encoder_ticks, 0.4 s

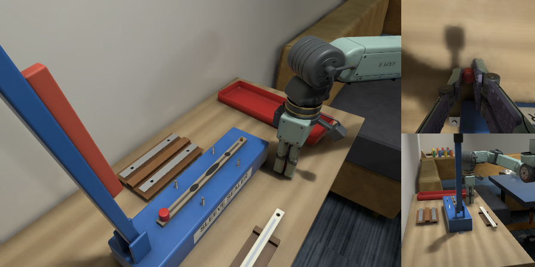R joints 67 97 -77 130 -76 95 -127, 580 -4 26, 0 0 -100, -21 98 0, 15. Torso joints 540. Base. Camera 394 417 461, 58 -51 -63, -67 -74 -2
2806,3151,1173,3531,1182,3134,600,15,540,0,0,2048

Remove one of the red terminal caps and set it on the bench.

2807,3144,1166,3534,1172,3131,581,8,540,0,0,2048
